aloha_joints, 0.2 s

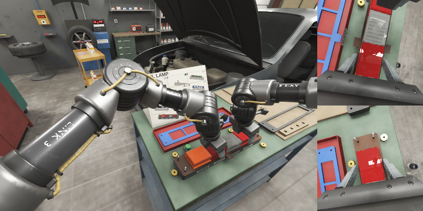R joints 108 24 -127 87 -74 -4 30, 623 -341 61, 22 -36 -91, -86 -52 0, 74. L joints 104 -16 -114 78 -45 3 -50, 529 -188 61, 22 -36 -91, -86 -52 0, 75. Torso joints 764. Base. Camera 137 10 556, 80 10 -59, 12 -99 0
[1.807, -0.273, -1.991, 1.356, -0.788, 0.053, -0.879, 0.68, 1.879, 0.414, -2.219, 1.520, -1.290, -0.072, 0.523, 0.67, 0.764, 0.000, 0.000, 0.000]

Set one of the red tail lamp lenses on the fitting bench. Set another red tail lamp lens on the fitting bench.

[1.807, -0.274, -1.992, 1.355, -0.788, 0.053, -0.879, 0.32, 1.878, 0.414, -2.219, 1.519, -1.289, -0.072, 0.522, 0.31, 0.764, 0.000, 0.000, 0.000]
